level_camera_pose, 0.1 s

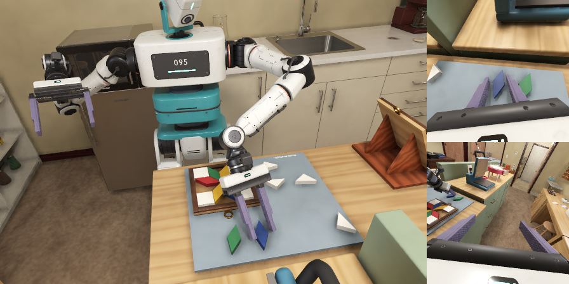R -444 399 691, 35 44 -83, -89 -11 -44, 128. L 94 627 483, 27 75 -60, -91 0 -41, 48. Base. Camera 669, -3 57 82, 100 6 0
R389600423535544417411489456128 L523657371527575440409500459048 B500500500

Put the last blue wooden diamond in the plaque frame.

L523657371527575440409500459030
